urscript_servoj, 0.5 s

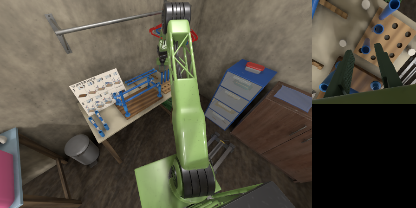R joints 14 52 84 -6 29 15, 1016 -245 201, 23 -11 -97, -41 -91 0, 38. Torso joints 711. Base. Camera 14 169 890, 62 -22 -75, -33 -95 0
servoj([0.2396, 0.9146, 1.4660, -0.0983, 0.5087, 0.2569])
rq_move(161)
set_torso([0.711])
set_base([0.000, 0.000, 0.0000])

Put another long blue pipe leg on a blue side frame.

servoj([0.2403, 0.9376, 1.4724, -0.1053, 0.4780, 0.2638])
set_base([0.000, 0.000, -0.0001])
